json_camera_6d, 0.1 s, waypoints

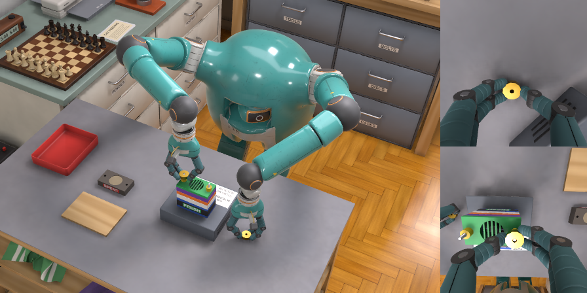R -101 79 1672, -4 73 68, -92 -28 26, 16, tips 0 -18 145, 12 15 146, -12 17 146. L 73 251 1712, -2 73 68, -99 8 -12, 17, tips 0 17 145, 12 -18 147, -12 -17 146. Base. Camera 1366, 3 -73 -68
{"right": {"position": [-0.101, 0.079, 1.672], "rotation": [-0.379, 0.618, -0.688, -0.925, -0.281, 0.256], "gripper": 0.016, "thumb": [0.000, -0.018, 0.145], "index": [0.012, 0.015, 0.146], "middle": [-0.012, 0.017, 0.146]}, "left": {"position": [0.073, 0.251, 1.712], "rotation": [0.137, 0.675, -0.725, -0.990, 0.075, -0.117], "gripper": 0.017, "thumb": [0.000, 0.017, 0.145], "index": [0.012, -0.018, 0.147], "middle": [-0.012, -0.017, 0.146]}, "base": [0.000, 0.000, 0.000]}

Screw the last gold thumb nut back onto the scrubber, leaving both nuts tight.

{"right": {"position": [-0.101, 0.079, 1.672], "rotation": [-0.359, 0.624, -0.694, -0.933, -0.268, 0.241], "gripper": 0.001, "thumb": [0.000, 0.001, 0.136], "index": [0.012, 0.003, 0.141], "middle": [-0.012, 0.002, 0.140]}, "left": {"position": [0.073, 0.250, 1.711], "rotation": [0.134, 0.677, -0.724, -0.991, 0.074, -0.114], "gripper": 0.003, "thumb": [0.000, 0.002, 0.140], "index": [0.012, -0.004, 0.142], "middle": [-0.012, -0.007, 0.143]}, "base": [0.000, 0.000, 0.000]}
